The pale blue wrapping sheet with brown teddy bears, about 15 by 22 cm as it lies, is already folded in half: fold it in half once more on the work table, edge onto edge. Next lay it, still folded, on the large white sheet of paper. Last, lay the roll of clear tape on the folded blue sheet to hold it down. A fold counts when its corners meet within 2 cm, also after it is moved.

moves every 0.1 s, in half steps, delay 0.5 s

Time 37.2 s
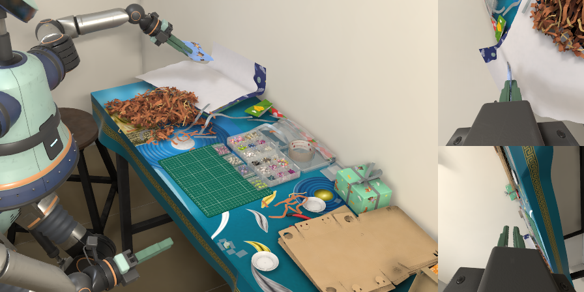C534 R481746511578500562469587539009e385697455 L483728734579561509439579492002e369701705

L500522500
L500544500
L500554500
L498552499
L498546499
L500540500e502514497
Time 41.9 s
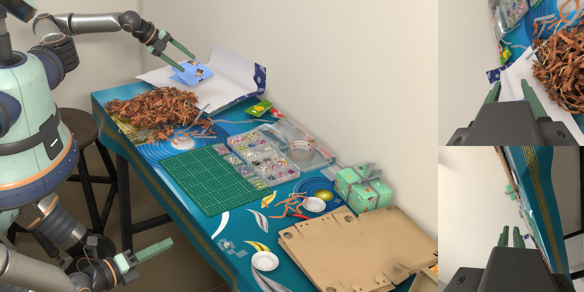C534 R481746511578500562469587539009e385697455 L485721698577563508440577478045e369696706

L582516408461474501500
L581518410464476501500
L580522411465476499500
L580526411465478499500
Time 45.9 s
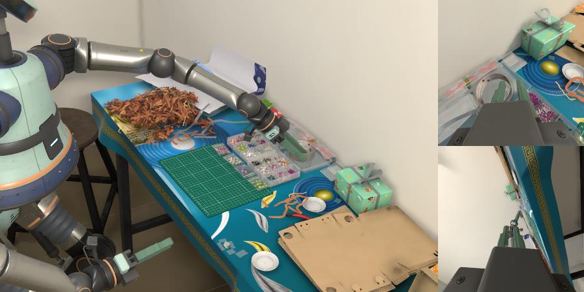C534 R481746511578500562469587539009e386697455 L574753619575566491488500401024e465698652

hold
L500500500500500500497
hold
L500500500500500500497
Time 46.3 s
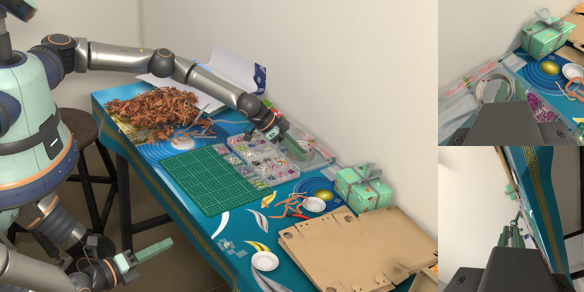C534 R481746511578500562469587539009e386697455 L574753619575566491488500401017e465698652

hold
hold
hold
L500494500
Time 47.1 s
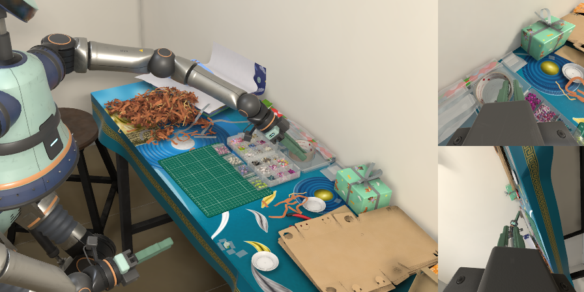C534 R481746511578500562469587539009e386697455 L574753619575566491488500401010e465698652

L465418551500492500500
L446450582500488500500
L434474603500484500500
L430490607500484500500
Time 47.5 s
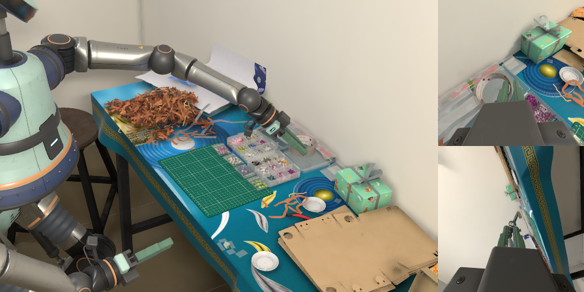C534 R481746511578500562469587539009e386697455 L574747620575566491488500401010e465695654

L427496607502484501500
L427496607499484502500e432494580
L428496609499484502500
L428498609500484500500
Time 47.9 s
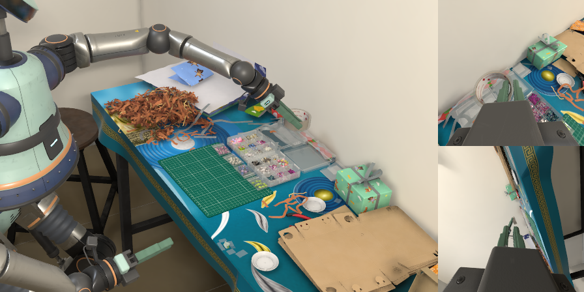C534 R481746511578500562469587539009e386697455 L567730630576565495493500400010e460685669

L426498612502484501500
L427496607500484500500
L427494607500484500500
L430494607500484500500
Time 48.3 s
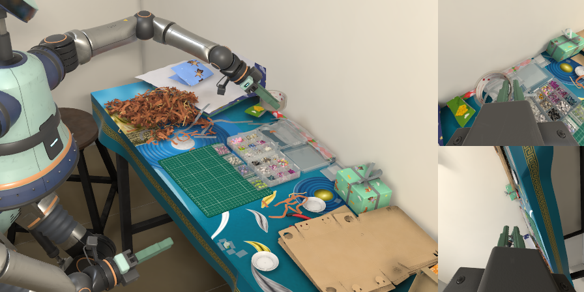C534 R481746511578500562469587539009e386697455 L552728653576565504505500400010e446683689

L428496609502484501500
L426498609501484503500
L428496606499484502500
L426496609500482500500e418522509
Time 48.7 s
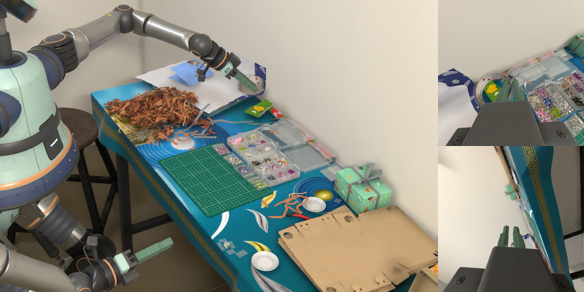C534 R481746511578500562469587539009e385697455 L536727677575565513517500402010e428686703

L426498605500484500500
L428504599500486500500
L425518592502490501500
L423530579502494501500
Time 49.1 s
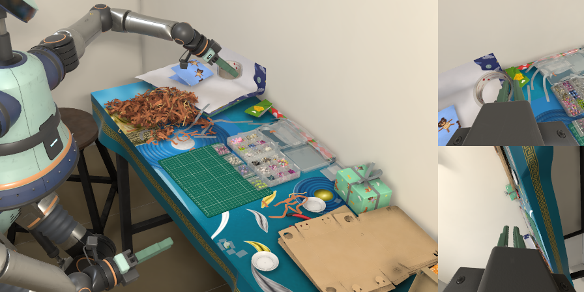C534 R481746511578500562469587539009e385697455 L518726703572566523530500405010e404689710

L434534560500496500500e435514490
L448532540
L473520521
hold
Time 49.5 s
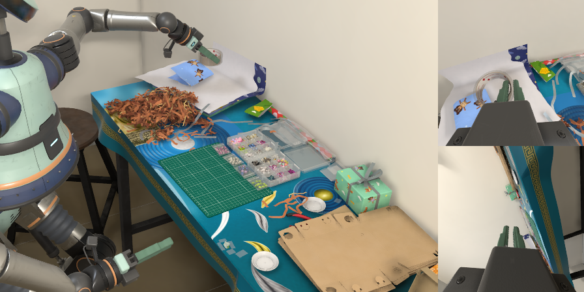C534 R481746511578500562469587539009e386697455 L504726723569566530540499408010e391693711

L500500500
hold
L500502500
L497520501
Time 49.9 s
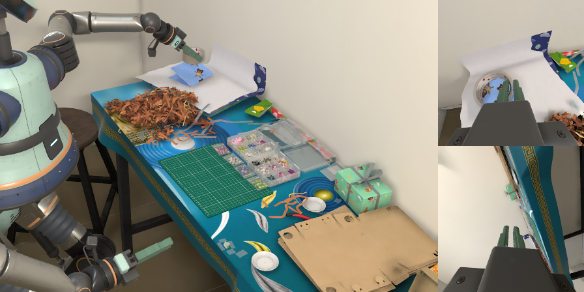C534 R481746511578500562469587539009e386697455 L490733736568566532542500409010e378695709

L493540503
L491548506
L494546506
L496540502
L497532501e501514498
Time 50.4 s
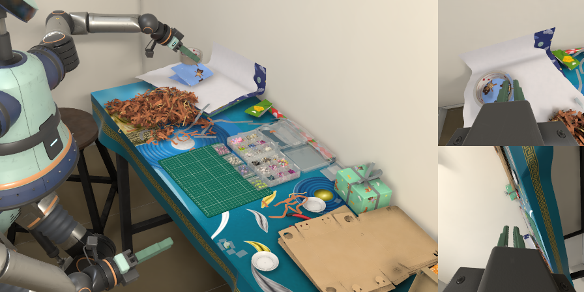C534 R481746511578500562469587539009e386697455 L489734737568566532543500410010e377695709

L497526501
L500522500
L500516500
hold
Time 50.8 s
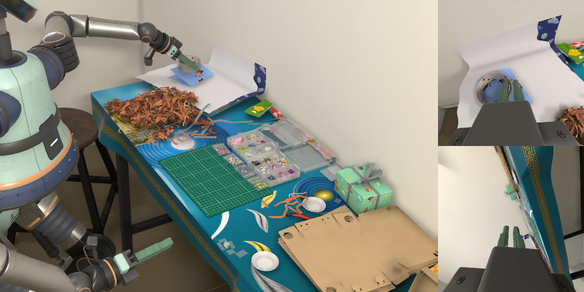C534 R481746511578500562469587539009e386697455 L487743738568566532543500410010e376696709

hold
hold
L500504500
L500506500
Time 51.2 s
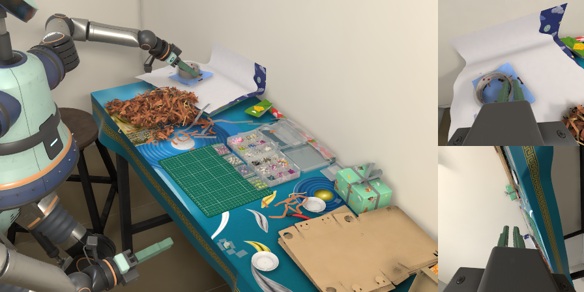C534 R481746511578500562469587539009e386697455 L487750738568566532543500410010e376698708

L500506500
L500504500
hold
hold
L500502500
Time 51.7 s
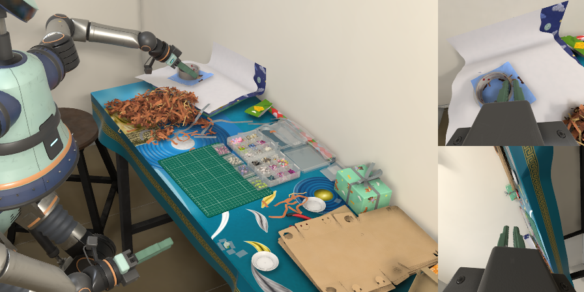C534 R481746511578500562469587539009e386697455 L487751738568566532543500410010e377698708

L500498500500500500522
hold
hold
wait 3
L500496500
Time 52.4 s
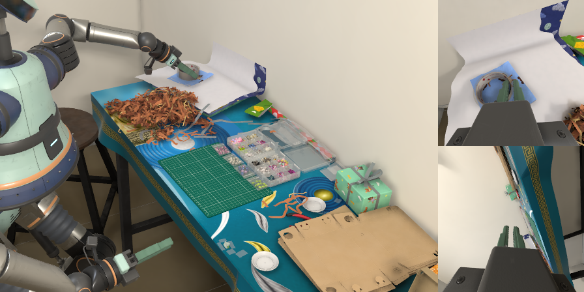C534 R481746511578500562469587539009e386697455 L487751738568565532543500410012e377698708

L500478500
L500458500
L498446499
L494440498
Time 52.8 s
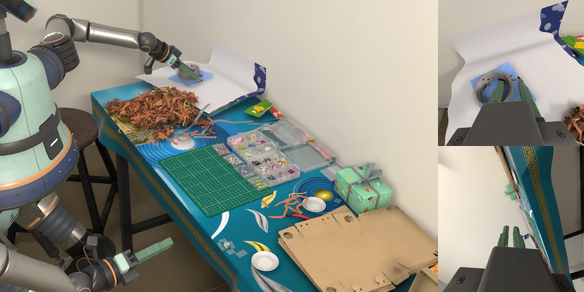C534 R481746511578500562469587539009e386697455 L487751738568565532543500410032e377698708

L485430493e482496495
L474424488e474496493
L466418483e466494490
L462422481e470492491
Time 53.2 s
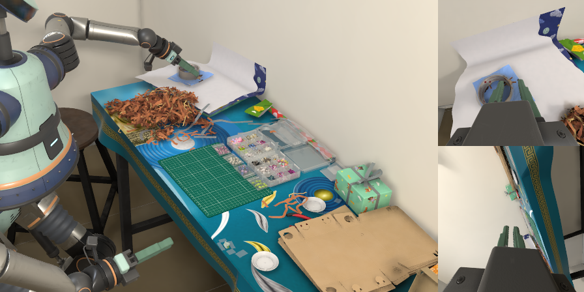C534 R481746511578500562469587539009e386697455 L487746738568565532543500410032e376696708

L466434483e475494491
L473448487e481498493
L485470493
hold
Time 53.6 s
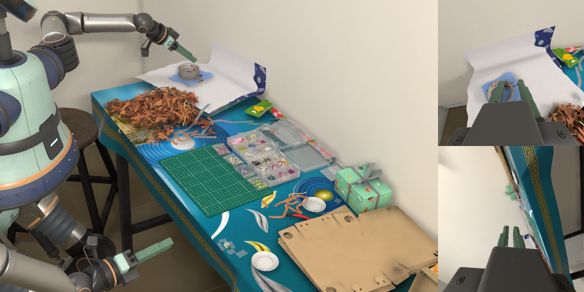C534 R481746511578500562469587539009e386697455 L484731737568565532543500410032e372695708

hold
hold
hold
hold
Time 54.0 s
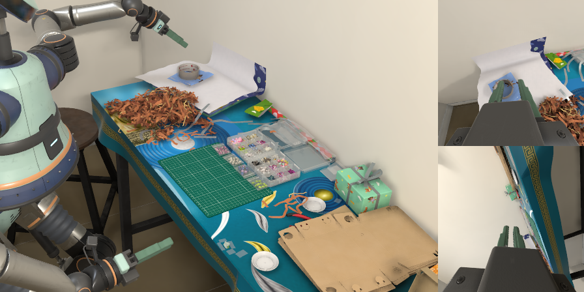C534 R481746511578500562469587539009e386697455 L476717733568565532543500409032e366693706

hold
hold
hold
hold
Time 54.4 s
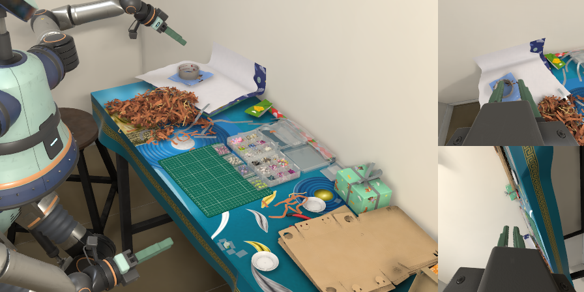C534 R481746511578500562469587539009e386697455 L476715733568565532542500409032e366693705

hold
hold
hold
hold
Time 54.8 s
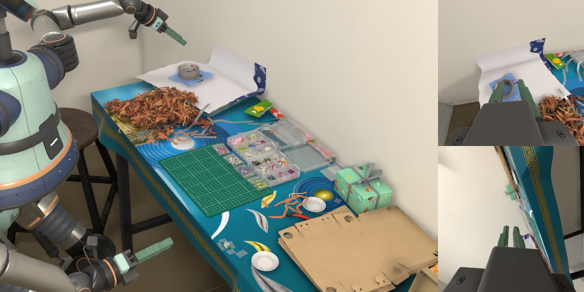C534 R481746511578500562469587539009e386697455 L476716733568565532542500409032e366693705

done
